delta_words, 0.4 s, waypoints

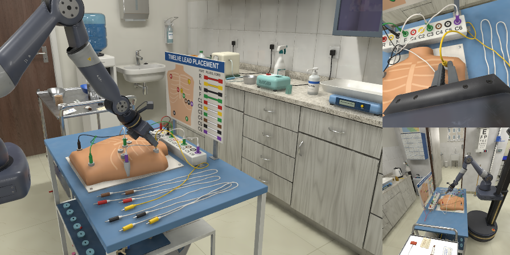R -148 456 1162, 48 79 40, 64 0 -77, 10. Base. Camera 563, 0 32 95, 100 1 0

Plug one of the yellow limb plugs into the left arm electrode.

R right 1 down 4 away 1 close 10 B500500500
